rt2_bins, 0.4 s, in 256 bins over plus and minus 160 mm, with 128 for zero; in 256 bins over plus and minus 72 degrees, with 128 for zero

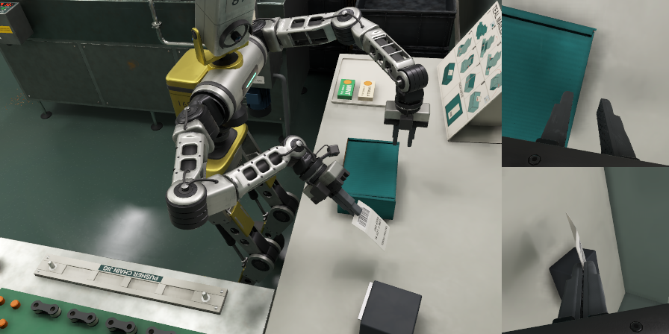R 481 -290 185, 80 -20 -56, 57 1 82, 0. L 545 17 153, 0 0 -100, 99 11 0, 28. Base. Camera 604 -1016 1072, -33 63 -70, 92 36 -11

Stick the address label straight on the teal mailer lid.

0 113 234 126 128 133 135 255 128 128 128 128 128 128 190 128 128 128
